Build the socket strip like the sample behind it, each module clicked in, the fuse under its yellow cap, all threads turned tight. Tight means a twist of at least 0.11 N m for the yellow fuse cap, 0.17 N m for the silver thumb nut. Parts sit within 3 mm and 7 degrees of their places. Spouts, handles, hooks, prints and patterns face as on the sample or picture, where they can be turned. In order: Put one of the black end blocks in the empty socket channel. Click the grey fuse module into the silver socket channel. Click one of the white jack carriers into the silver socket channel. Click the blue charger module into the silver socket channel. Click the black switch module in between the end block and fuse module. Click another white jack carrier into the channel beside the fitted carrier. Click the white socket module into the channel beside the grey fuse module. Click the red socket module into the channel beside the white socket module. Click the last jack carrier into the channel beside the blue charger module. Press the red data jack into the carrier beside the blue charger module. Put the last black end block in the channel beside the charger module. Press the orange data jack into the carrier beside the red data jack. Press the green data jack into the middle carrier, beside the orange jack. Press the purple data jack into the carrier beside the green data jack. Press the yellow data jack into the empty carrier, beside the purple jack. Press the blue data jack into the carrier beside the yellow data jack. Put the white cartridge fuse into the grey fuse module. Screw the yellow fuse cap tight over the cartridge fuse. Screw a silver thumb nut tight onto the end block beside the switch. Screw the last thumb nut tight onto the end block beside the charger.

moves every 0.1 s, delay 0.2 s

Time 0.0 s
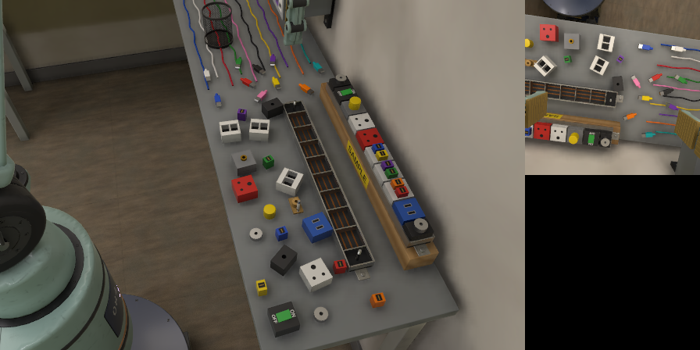C551 R509633459500600500475500597176e440486387

hold
B496500500
B487500500
B473500500
B460500500
B449500500
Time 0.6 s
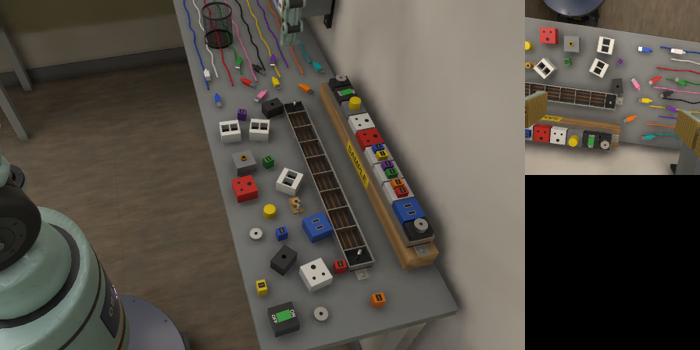C551 R506633458499600500475500597176e438486386

B442500500
B438500500
B439500500
B443500500
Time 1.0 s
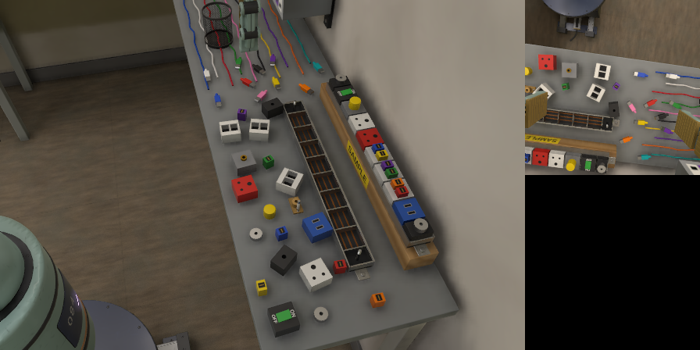C551 R485633453500600500475500597176e420486382

B450500500
B460500500
B473500500
B486500500
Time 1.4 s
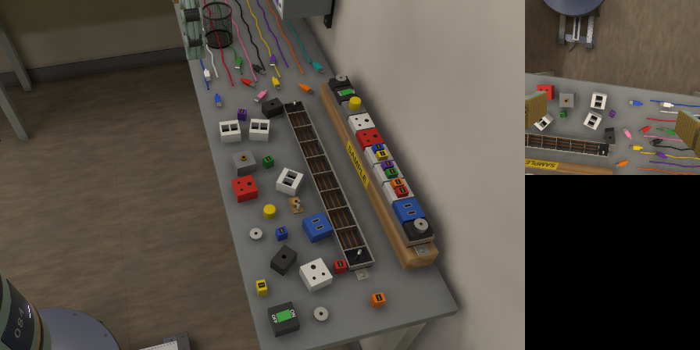C551 R463633447500600500475500597176e396486375

hold
hold
hold
hold
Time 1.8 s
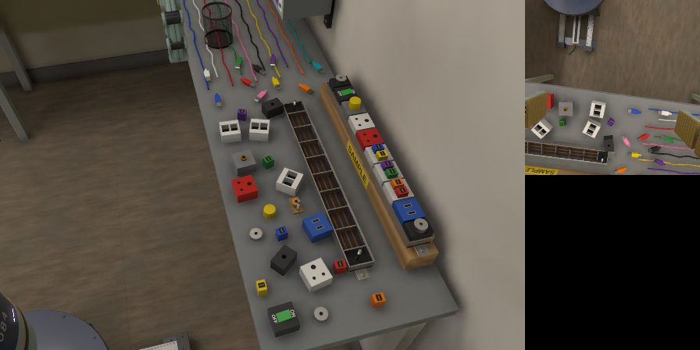C551 R458633446500600500475500597176e388486373

hold
R505505502500499500460
R513512505500498500460
R529527510500496500460
R543540515500493500460
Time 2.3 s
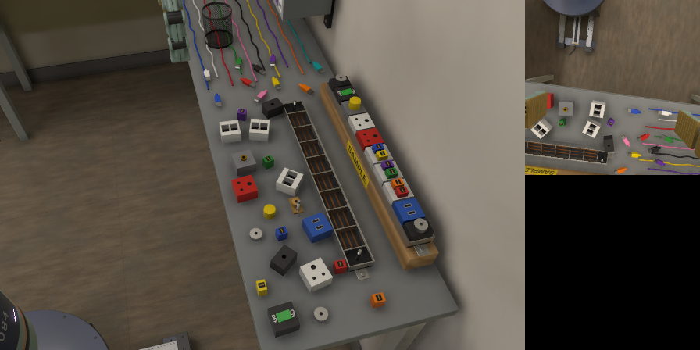C551 R458634446500600500474500597176e390486374

R554550518500492500460
R557554520500491499460
R558554520501491498460
R557554520501491498460
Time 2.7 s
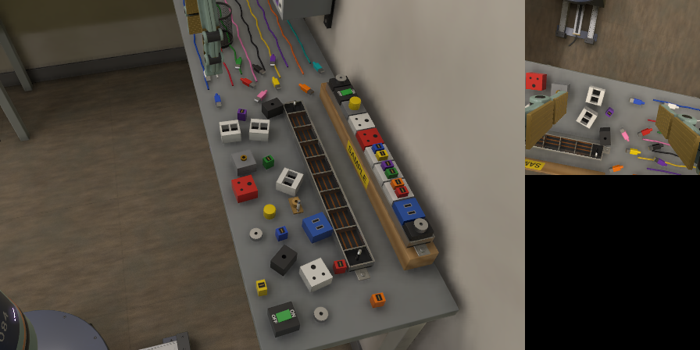C551 R474648452499600499466500594124e406495386

R554552518502492497460
R548547517502493497460
R532533511502495497500
R517520506
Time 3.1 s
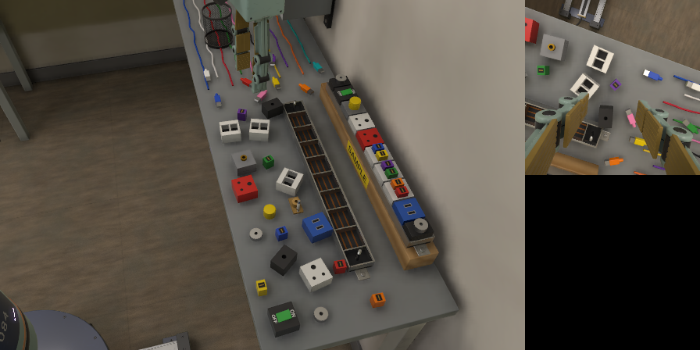C551 R497670460497600499455500589067e428513400

R505506501
hold
R500500500
hold
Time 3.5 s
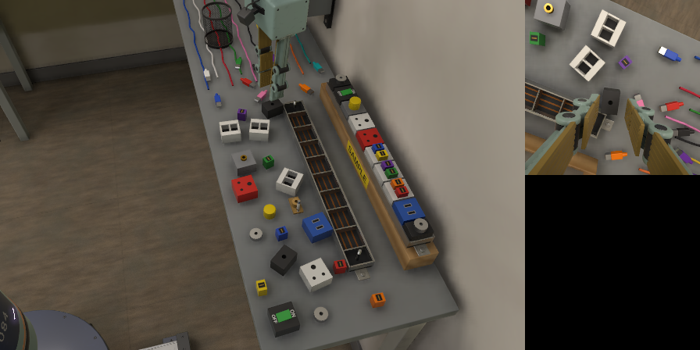C551 R506680463498600500451500587041e437522405

hold
hold
R501499500
R501499500
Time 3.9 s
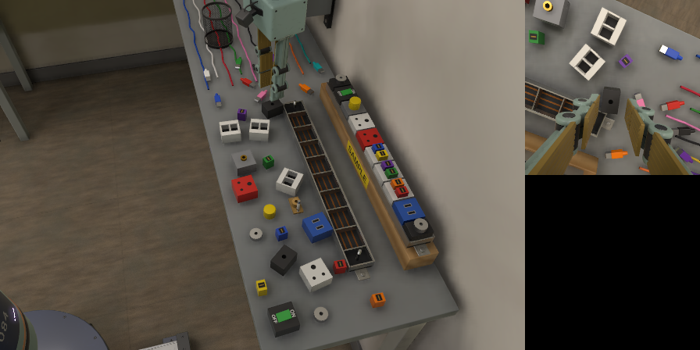C551 R506680463500600500451500587041e436521404

hold
hold
hold
R501507500
R501515499500499500500
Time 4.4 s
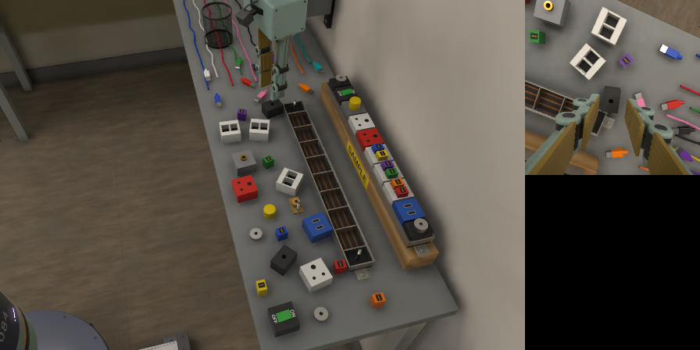C551 R506680463500600500451500587041e436521404

R501520499
R500518499
R500510500
R500504500
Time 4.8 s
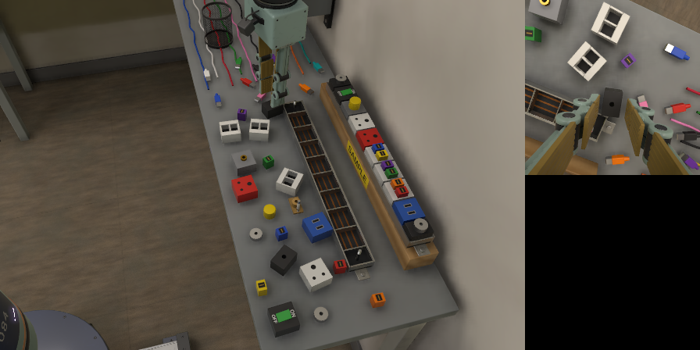C551 R507686463500600500450500587041e438523406

hold
R500500500
R500500500
R500502500
R500504500
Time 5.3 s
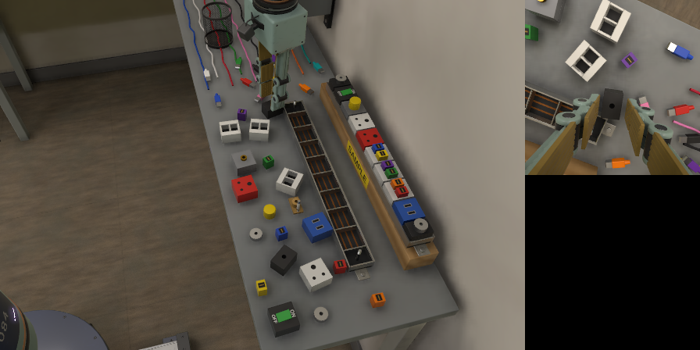C551 R507688463500600500450500587041e439525406

R500509500
R500512500
R500512500
R500507500
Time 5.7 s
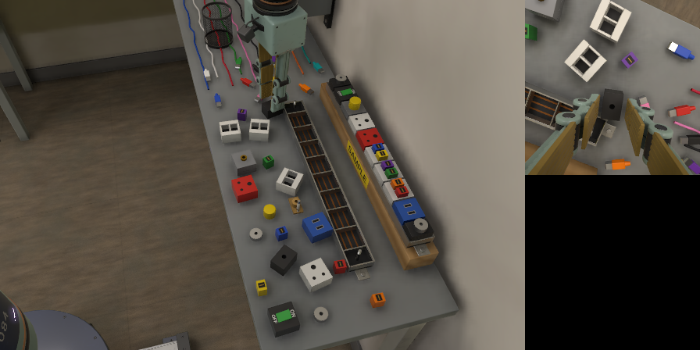C551 R507689463500600500450500587041e439525407

hold
hold
R500500500500500500479
hold
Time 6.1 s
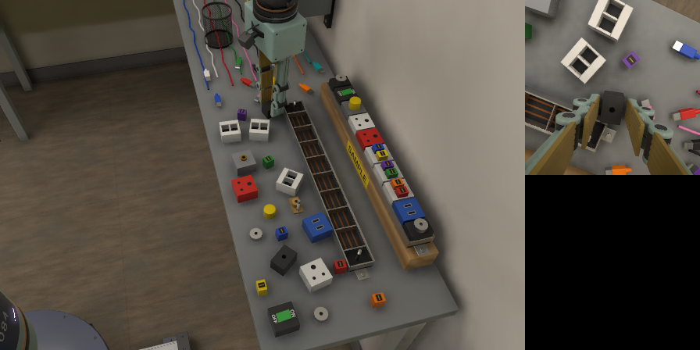C551 R507693463500600500450500587041e441527408

hold
hold
hold
hold
hold
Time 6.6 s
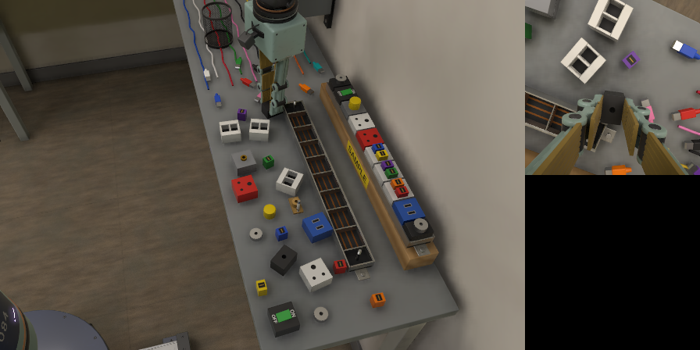C551 R507693463500600500450500587030e441527408

hold
R500494500
R500487500500501500500
R504474500500503500500
R510468500500506500500
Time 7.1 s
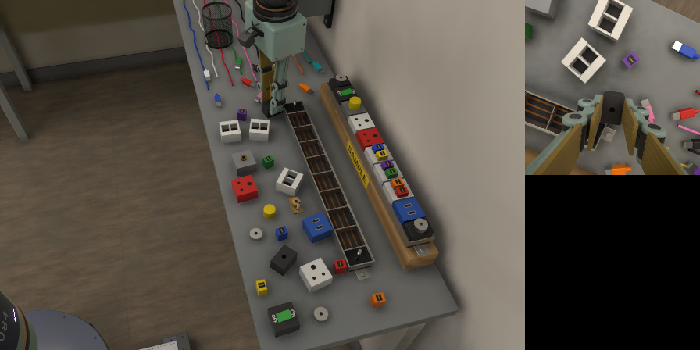C551 R507692463500600500450500587029e440527408

R524473500500513500500
R533487499500518500500
R531500499500516500500
R521503499500511500500
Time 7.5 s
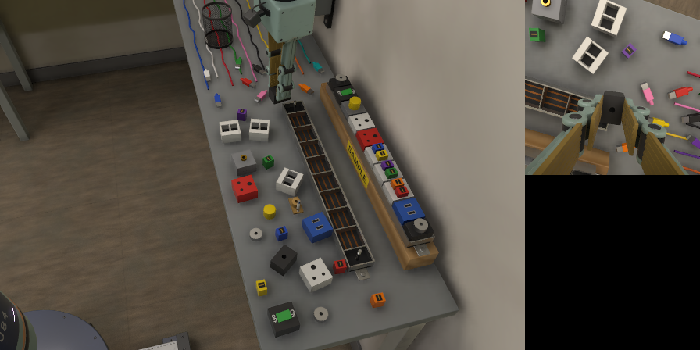C551 R511681463500600500459500591029e439523404

R509503500
R503501500500502498500
hold
hold
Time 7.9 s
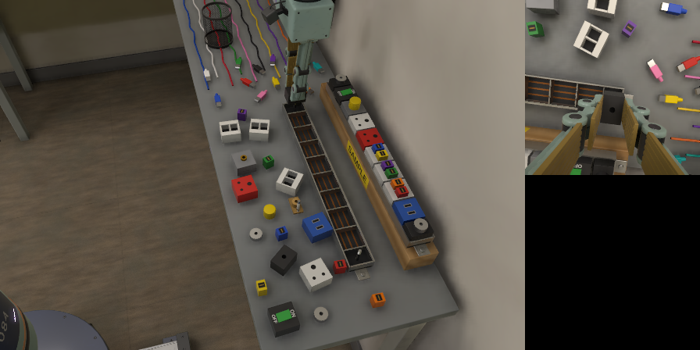C551 R520681463499600500475500597029e445528404

R500502501
R500505501
R500511500
R500516500
